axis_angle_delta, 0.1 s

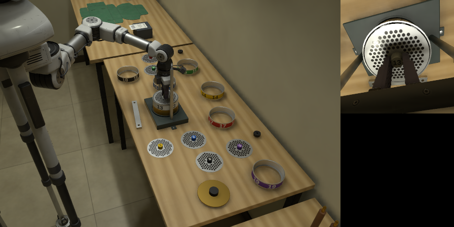R 711 -129 115, 0 -1 -100, -36 -93 1, 20. Base. Camera -66 -1079 1034, 49 58 -65, 76 -65 0

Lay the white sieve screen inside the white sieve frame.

position: 0.0 0.0 -0.9; gripper: 0.0
